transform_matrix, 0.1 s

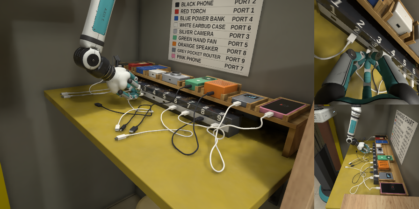R 520 24 40, 80 5 -59, -12 -97 -23, 8, tips 0 -13 146, 7 -3 143, 7 9 146, -5 11 145, -10 -5 145. Base. Camera 27 -681 300, 62 71 -34, 77 -64 5
matrix: 0.585 -0.115 0.803 0.520 -0.254 -0.966 0.047 0.024 0.770 -0.231 -0.595 0.040; gripper: 0.008; thumb: 0.000 -0.013 0.146; index: 0.007 -0.003 0.143; middle: 0.007 0.009 0.146; ring: -0.005 0.011 0.145; little: -0.010 -0.005 0.145
base: 0.000 0.000 0.000

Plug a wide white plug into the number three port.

matrix: 0.575 -0.111 0.810 0.520 -0.255 -0.966 0.049 0.024 0.777 -0.235 -0.584 0.040; gripper: 0.000; thumb: 0.000 -0.008 0.143; index: 0.004 -0.001 0.141; middle: 0.003 0.003 0.141; ring: -0.002 0.004 0.141; little: -0.003 -0.001 0.141
